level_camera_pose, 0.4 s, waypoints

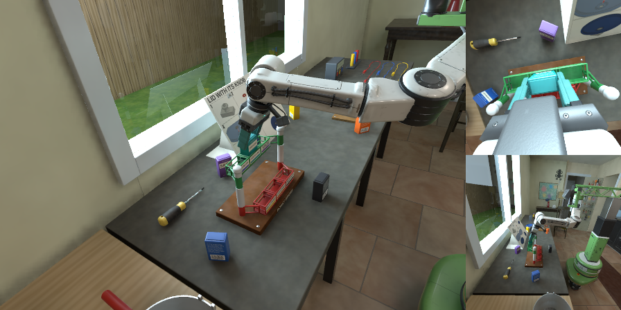R 6 420 724, -28 94 19, 57 0 82, 53. Base. Camera 622, -5 54 84, 100 10 0
R501605431472594519557500582053 B500500500

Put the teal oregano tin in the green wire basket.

R501605431472594519557500582069
